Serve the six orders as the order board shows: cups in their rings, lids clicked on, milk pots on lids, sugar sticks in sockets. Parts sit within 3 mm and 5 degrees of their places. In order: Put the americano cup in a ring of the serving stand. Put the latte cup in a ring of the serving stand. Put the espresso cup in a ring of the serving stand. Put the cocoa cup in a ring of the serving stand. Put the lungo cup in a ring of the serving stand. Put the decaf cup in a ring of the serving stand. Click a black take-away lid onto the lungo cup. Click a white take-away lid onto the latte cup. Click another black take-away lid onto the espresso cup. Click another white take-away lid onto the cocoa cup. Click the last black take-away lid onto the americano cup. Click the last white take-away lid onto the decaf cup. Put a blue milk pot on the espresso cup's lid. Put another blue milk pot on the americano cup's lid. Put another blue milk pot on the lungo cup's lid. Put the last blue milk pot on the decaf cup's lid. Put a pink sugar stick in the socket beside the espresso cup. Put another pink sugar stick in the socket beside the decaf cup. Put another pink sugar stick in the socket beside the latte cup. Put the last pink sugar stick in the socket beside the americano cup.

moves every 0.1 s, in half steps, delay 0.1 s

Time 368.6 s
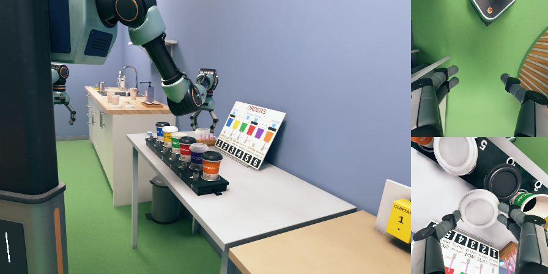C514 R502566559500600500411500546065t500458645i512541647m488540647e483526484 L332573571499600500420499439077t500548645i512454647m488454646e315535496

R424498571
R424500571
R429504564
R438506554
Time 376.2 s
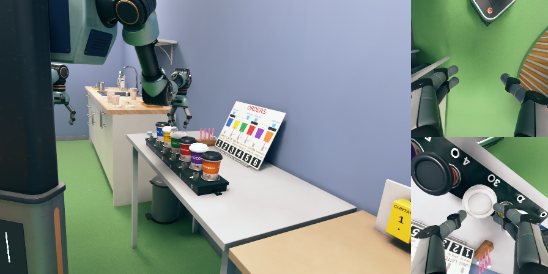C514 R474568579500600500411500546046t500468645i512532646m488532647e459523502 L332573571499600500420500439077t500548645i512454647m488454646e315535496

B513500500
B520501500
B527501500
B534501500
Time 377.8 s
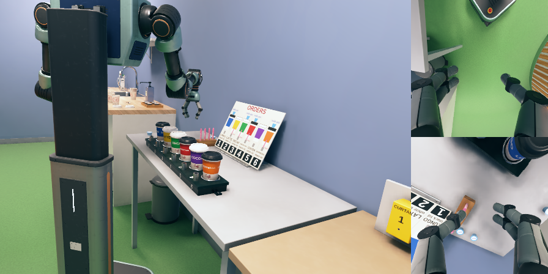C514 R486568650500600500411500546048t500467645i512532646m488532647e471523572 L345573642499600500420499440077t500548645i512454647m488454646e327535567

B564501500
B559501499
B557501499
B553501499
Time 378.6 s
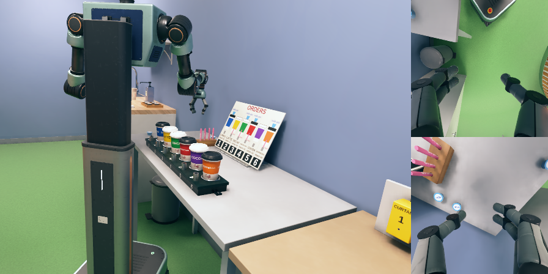C514 R495568695500600500412500547048t500467645i512532646m488532647e479523618 L353573688499600500420499440077t500548645i512454647m488454646e335535612

B523500500
B517500500
B510501500
hold
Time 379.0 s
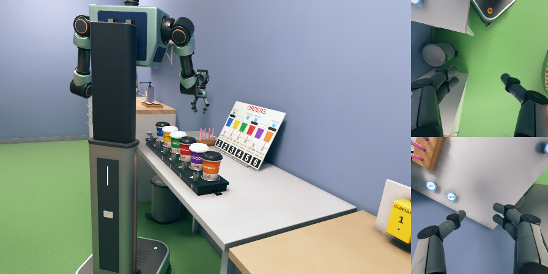C514 R496568706500600500412500547048t500467645i512532646m488532647e481523628 L355573698499600500420499440077t500548645i512454647m488454646e337535622

hold
hold
hold
hold
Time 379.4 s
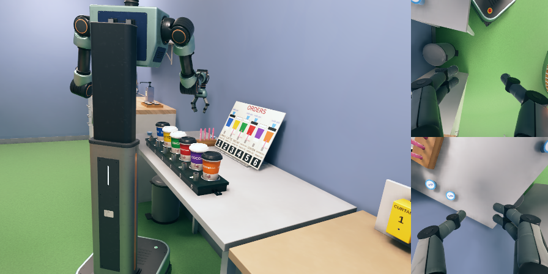C514 R496567706500600500412500547048t500467645i512532646m488532647e481523629 L354573698499600500420500440077t500548645i512454647m488454646e337535623

hold
hold
hold
hold
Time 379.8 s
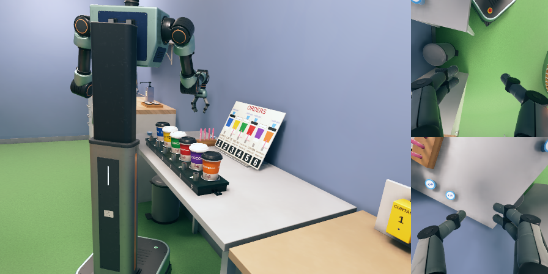C514 R496568707500600500412500547048t500467645i512532646m488532647e481523629 L355573699499600500420499440077t500548645i512454647m488454646e337535624

hold
R530486483
R562480467
R589490453
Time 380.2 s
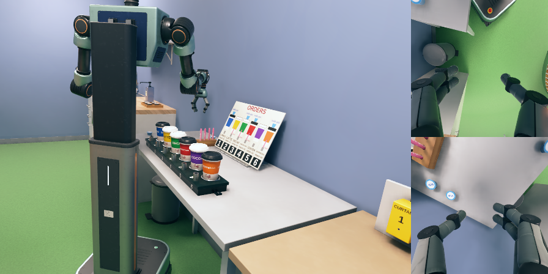C514 R498567705500600500411500547048t500467645i512532646m488532647e483523628 L355573698500600500420500440077t500548645i512454647m488454646e337535624

R595512447
R586552452
R565588464
R538614477
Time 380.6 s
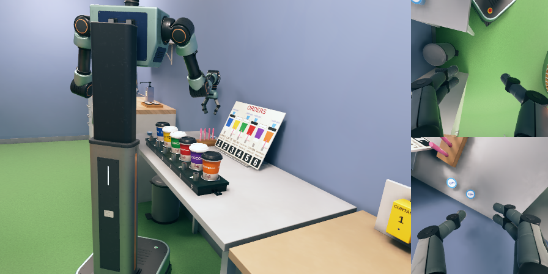C514 R516570696500600500411500547048t500467645i512532646m488532647e496525620 L355573698499600500420500440077t500548645i512454647m488454646e337535624

R520620487
R508610494
R503590497
R501552497
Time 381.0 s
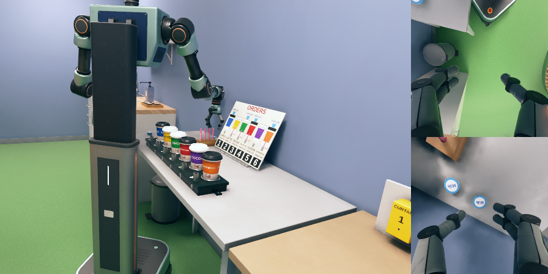C514 R522594693499600499412500547048t500467645i512532646m488532647e497526618 L355573699499600500420500440077t500548645i512454647m488454646e337535624

R500518496
hold
hold
R497516497
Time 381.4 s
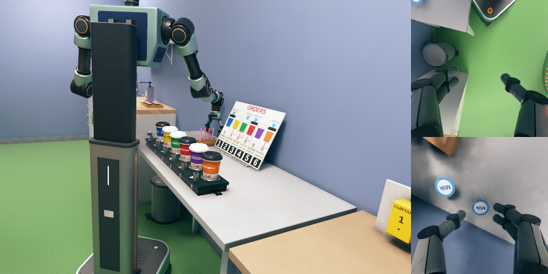C514 R522601693500600500412500547048t500467645i512532646m488532647e497525619 L355573699499600500420500440077t500548645i512454647m488454646e337535624

R495532498
R495538498
R499528498
R501516497
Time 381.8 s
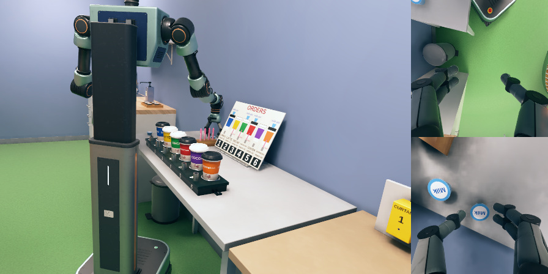C514 R522606693500600500412500547048t500467645i512532646m488532647e496525621 L355573699499600500420499440077t500548645i512454647m488454646e337535624

hold
R499498498
Rt500504500i500496500m500496500
Rt500512500i500488500m500488500
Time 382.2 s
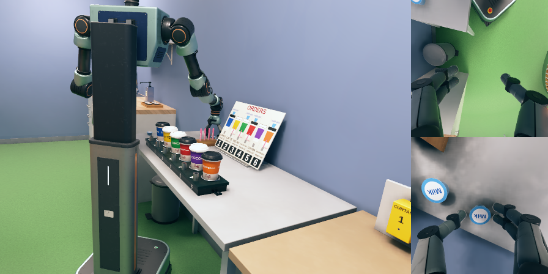C514 R522608693500600500412500547048t500467645i512532646m488532647e496524621 L355573698499600500420500440077t500548645i512454647m488454646e337535624

Ri500488500m500488500
Rt500512500i500488500m500488500
Rt500501500i500499500m500499500
Rt500503499i500498499m500498499
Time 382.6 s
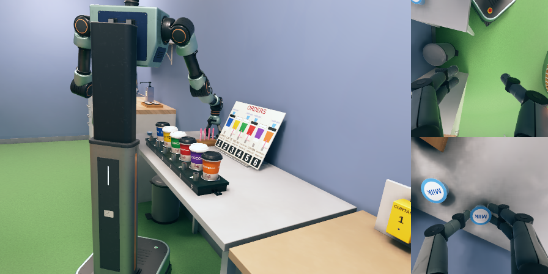C514 R522609693500600500412500547025t500478645i512521647m488521647e496524622 L355573699499600500420499440077t500548645i512454647m488454646e337535624

Rt500504498m500498498
Rt500506499i500496499m500496499
Rt500505499i500496499
hold
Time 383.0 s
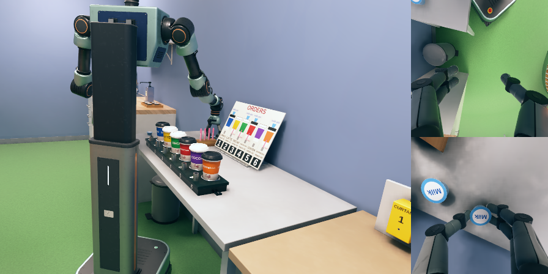C514 R522609693500600500412500547024t500479645i512520646m488520646e496524622 L355573699499600500420499440077t500548645i512454647m488454646e337535624

Rm500496499
R499494498
R499482498
R498466496
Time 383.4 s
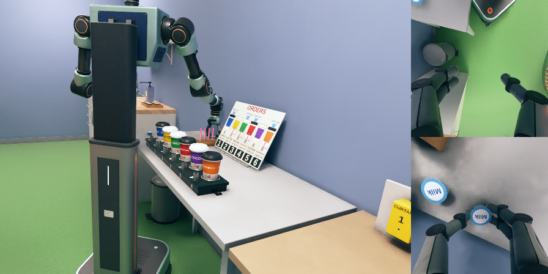C514 R522608693500600500412500547023t500480645i512520646m488520646e496524621 L355573699499600500420499440077t500548645i512454647m488454646e337535624

R497438497
R492412497
R481392495
R467384494
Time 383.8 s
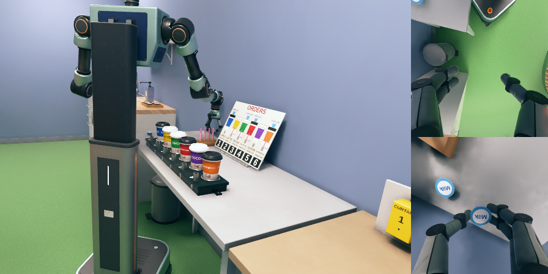C514 R521597693500600500412500547023t500480645i512520646m488520646e496527617 L355573699499600500420499440077t500548645i512454647m488454646e337535624

R449392492
R431400490
R410424488
R404448489
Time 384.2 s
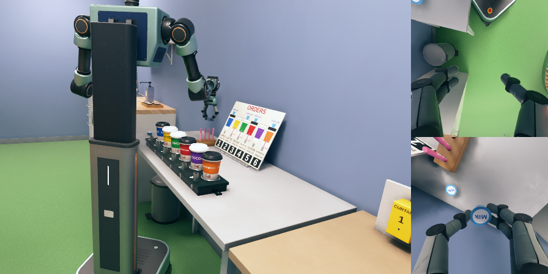C514 R512575691500600501411500547023t500480645i512520646m488520646e493529614 L355573698499600500420499440077t500548645i512454647m488454646e337535624

R412470488
R435486491
R465494493
R488498497
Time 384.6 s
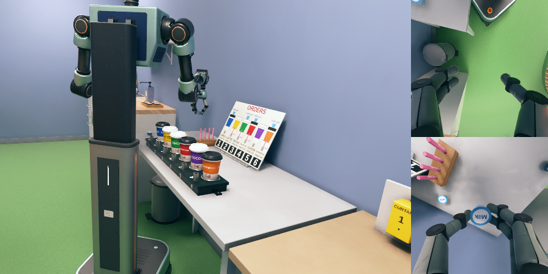C514 R495568689500600500412500547023t500480645i512520646m488520646e480532614 L355573699499600500420500440077t500548645i512454647m488454646e337535624

hold
hold
hold
hold
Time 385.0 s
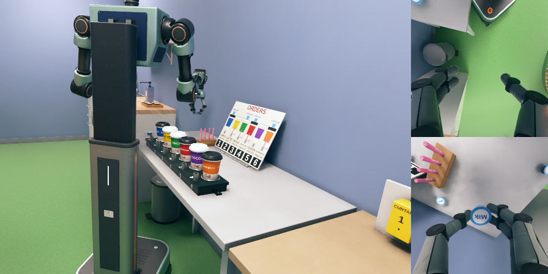C514 R493568689500600500412500547023t500480645i512520646m488520646e478532614 L355573699499600500420499440077t500548645i512454647m488454646e337535624

B500500498
B500501493
B500503486
B500504478
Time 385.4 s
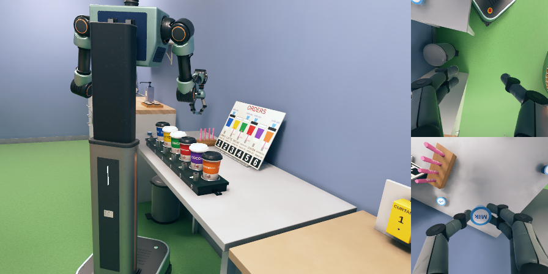C514 R494567689500600500412500547023t500480645i512520646m488520646e479532614 L355573699499600500420500440077t500548645i512454647m488454646e337535624

B500505471
B500506464
B499508456
B499509449
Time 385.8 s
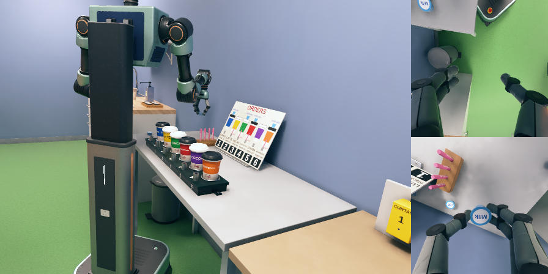C514 R501567682500600500416500554023t500480645i512520646m488520646e480532609 L364573703499600500415499447077t500548645i512454647m488454646e339535630

B500510444
B500510438
B500512431
B500512428
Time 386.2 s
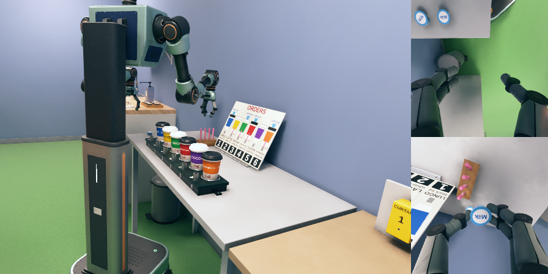C514 R513567667500600500426500567023t500480645i512520646m488520646e480532598 L381573710499600500408500461077t500548645i512454647m488454646e345535642

B500514421
B500513420
B500514416
B500515413
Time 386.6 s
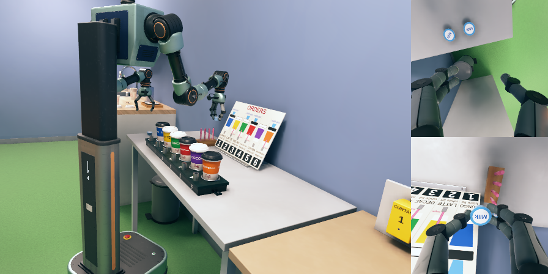C514 R525568644500600500442500581023t500480645i512520646m488520646e478532583 L405573714499600500402499482077t500548645i512454647m488454646e356535655

B500516411
B500515411
B500515413
B500515413
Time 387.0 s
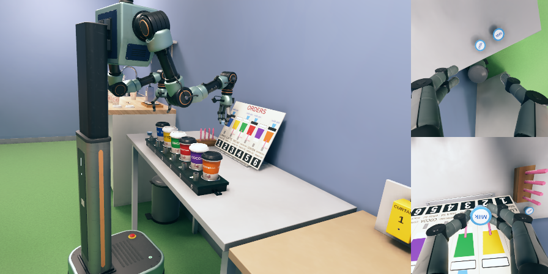C514 R532567614500600500464500593023t500480645i512520646m488520646e472532567 L434573712499600500400499507077t500548645i512454647m488454646e372535667

B500515414
B501514415
B500514420
B500514420
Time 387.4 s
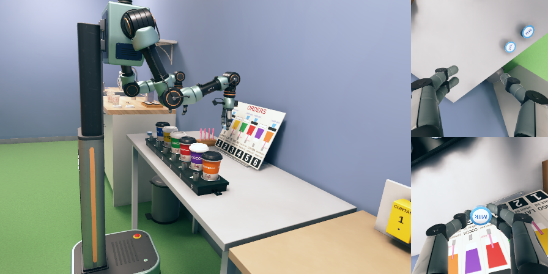C514 R533568588500600500485500599023t500480645i512520646m488520646e462532554 L458573705500600500404499529077t500548645i512454647m488454646e390535675

B500513424
B500512429
B500511436
B500510440
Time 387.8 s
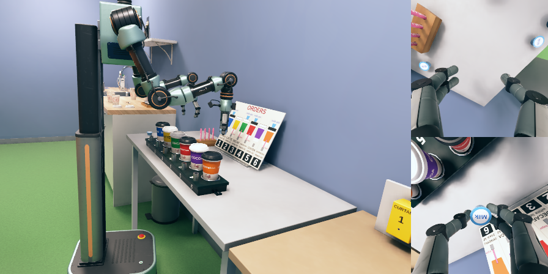C514 R526567559500600500510500600023t500480645i512520646m488520646e451532544 L483573690500600501414499551077t500548645i512454647m488454646e407535678

B500509446
B500508454
B500507461
B500506466
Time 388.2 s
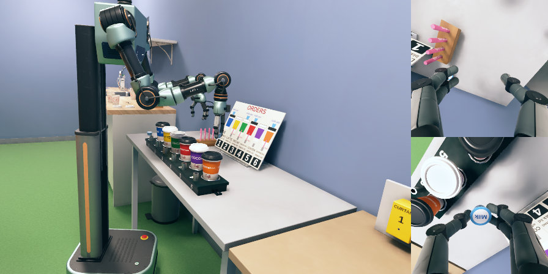C514 R519568541500600500526500597023t500480645i512520646m488520646e442532538 L497573678500600501423499564077t500548645i512454647m488454646e420535678

B499504475
B500503483
B500502490
hold
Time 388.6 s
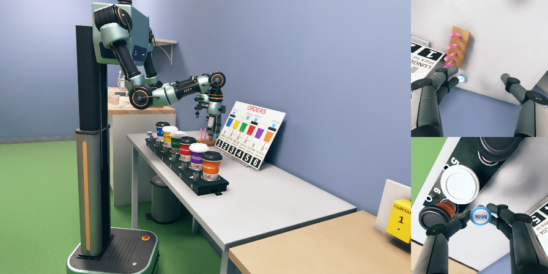C514 R514567533500600500533500594023t500480645i512520646m488520646e437532536 L502573671500600501429499570077t500548645i512454647m488454646e426535678

hold
hold
hold
R497488482
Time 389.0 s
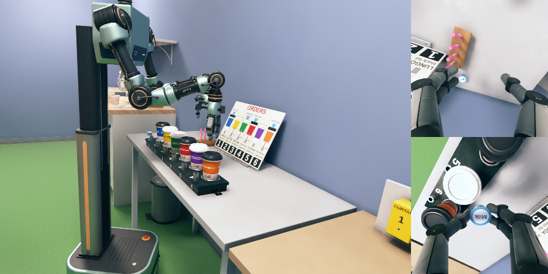C514 R513568532500600500534500594023t500480645i512520646m488520646e437532536 L503573671500600501429499571077t500548645i512454647m488454646e426535678

R498480461
R499482428
R499490403
R499500388
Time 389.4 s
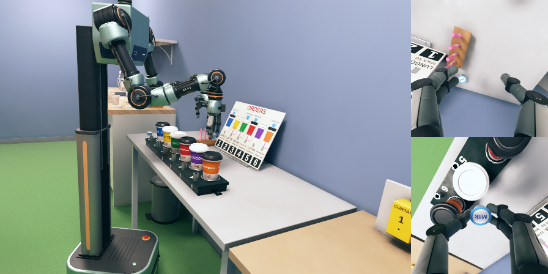C514 R513565525500600500534500594023t500480645i512520646m488520646e438531529 L503573671500600500429500571077t500548645i512454647m488454646e426535678

R498506393
R497516420500502500500
R497522451
R499516480
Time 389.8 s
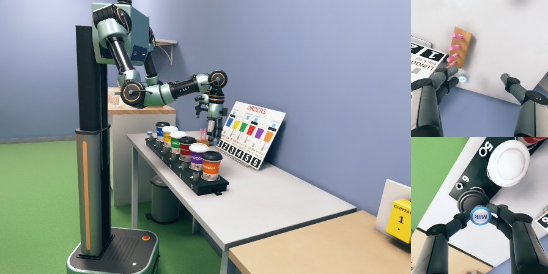C514 R513566504500600500534500594023t500480645i512520646m488520646e436527512 L503573670500600501429499571077t500548645i512454647m488454646e426535678

R498504494
hold
hold
R496506501
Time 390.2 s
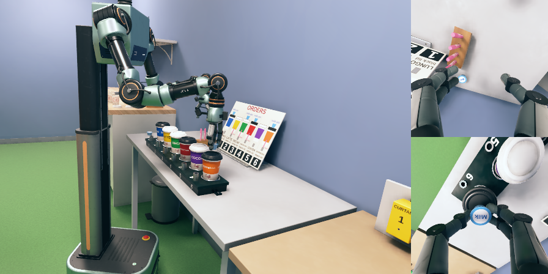C514 R513569501500600500534500594023t500480645i512520646m488520646e436527510 L503573671500600501429500571077t500548645i512454647m488454646e426535678

R494514500t500503499i500497500m500497500
R494516500t500501500i500499500m500499500
R496512499t500499500i500501500m500501500
R498510501t500498500i500502500m500502500
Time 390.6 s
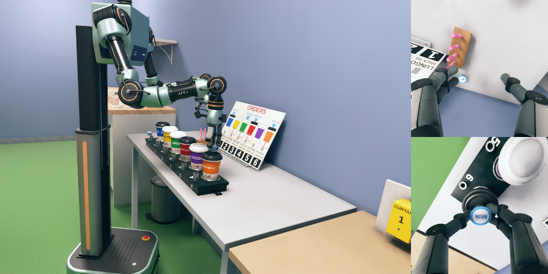C514 R513571501500600500535500594024t500479645i512520647m488520647e435527510 L503573670500600501429499571077t500548645i512454647m488454646e426535678

R498508501t500498500
R498504501
hold
hold
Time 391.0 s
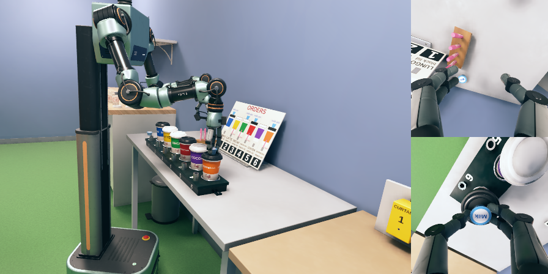C514 R513573501500600500535500594027t500477645i512522647m488522647e435528511 L503573670500600501429499571077t500548645i512454647m488454646e426535678

R498498501
Rt500497500i500503500m500503500
R498496501
R498494501t500497500m500503500
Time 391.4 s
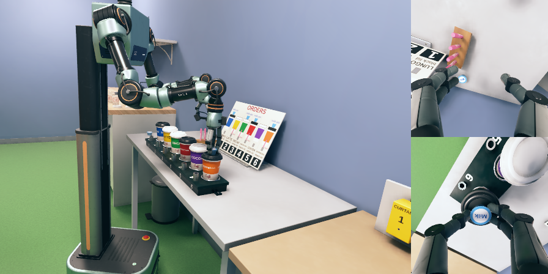C514 R513573501500600500534500594028t500477645i512522647m488522647e435528511 L503573670500600501429499571077t500548645i512454647m488454646e426535678

R498490501t500496500i500504500m500504500
R498490501
R498490501t500495500i500505500m500505500
R498490501t500496500i500504500m500504500
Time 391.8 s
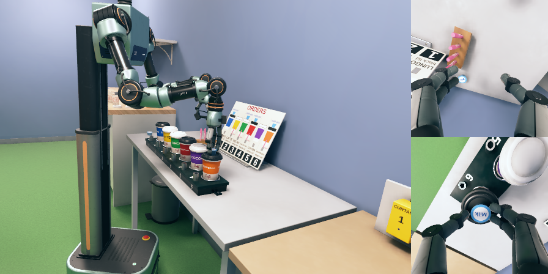C514 R513572501500600500534500594037t500472646i512527647m488527647e435528510 L503573670500600501429499571077t500548645i512454647m488454646e426535678

hold
hold
hold
hold
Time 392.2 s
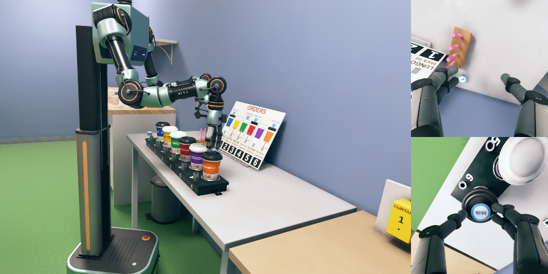C514 R513571501500600500534500594045t500468646i512530647m488530647e435527510 L503573670500600501429499571077t500548645i512454647m488454646e426535678

R498480501 L526488505500508500500t500492500i500508500m500509500
R498462501 L559478511499518498500t500488500i500512500m500512500
R498456501 L587486516499528498500i500512500m500512500
R498460501 L598506519500532500500t500499500i500501500m500501500
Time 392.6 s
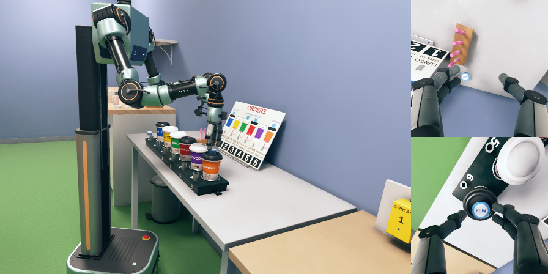C514 R513568501500600500535500594045t500468646i512531647m488531647e436527510 L508571671500600500433500575065t500542646i512460647m488460647e432534677

R498476501 L589540515500528500500t500495500i500504500m500504500
L567570511500522500500t500499500i500501500m500501500
R496496499 L544598509499516498500t500495500i500504500m500504500
L524606506499510498500
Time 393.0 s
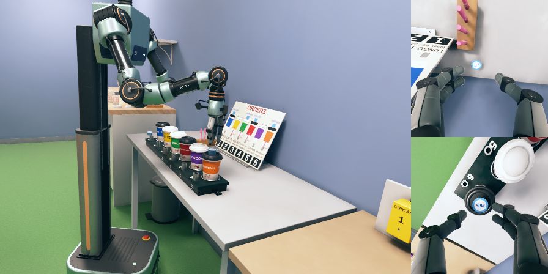C514 R513563501500600500534500594045t500468646i512531647m488531647e436526509 L527578675499600500449500586053t500536646i512465647m488466647e448528674

L509602502t500497500
L502582499t500499500m500501500
L498550501
L498516501501500498500
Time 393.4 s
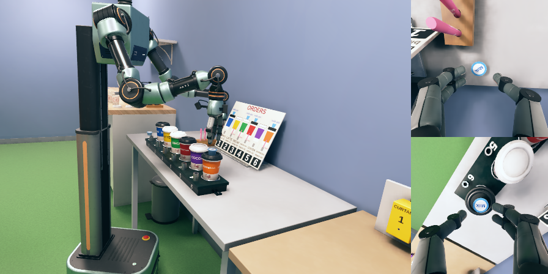C514 R513562501500600500534500594045t500468646i512531647m488531647e436526508 L531598675499600499453500588049t500533646i512468647m488468647e453526670

hold
R496498501
hold
hold
